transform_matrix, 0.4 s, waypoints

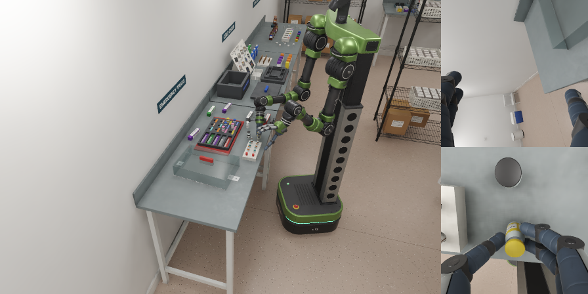R 464 -6 38, 0 0 -100, -18 -98 0, 17, tips 0 -19 146, 12 15 147, -12 15 147. L 528 431 317, 86 40 -33, -31 -11 -94, 126, tips 0 75 145, 12 -74 147, -12 -74 147. Base. Camera 852 1838 1364, -5 -79 -61, -100 7 -2
right matrix: 0.984 -0.176 -0.002 0.464 -0.176 -0.984 0.004 -0.006 -0.003 -0.003 -1.000 0.038; gripper: 0.017; thumb: 0.000 -0.019 0.146; index: 0.012 0.015 0.147; middle: -0.012 0.015 0.147
left matrix: 0.411 -0.308 0.858 0.528 -0.911 -0.111 0.397 0.431 -0.027 -0.945 -0.327 0.317; gripper: 0.126; thumb: 0.000 0.075 0.145; index: 0.012 -0.074 0.147; middle: -0.012 -0.074 0.147
base: 0.000 0.000 0.000

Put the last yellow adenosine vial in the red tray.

right matrix: 0.984 -0.177 -0.003 0.464 -0.177 -0.984 -0.004 -0.006 -0.003 0.005 -1.000 0.042; gripper: 0.000; thumb: 0.000 -0.010 0.143; index: 0.012 0.010 0.145; middle: -0.012 0.009 0.145
left matrix: 0.411 -0.308 0.858 0.529 -0.911 -0.111 0.397 0.431 -0.027 -0.945 -0.327 0.317
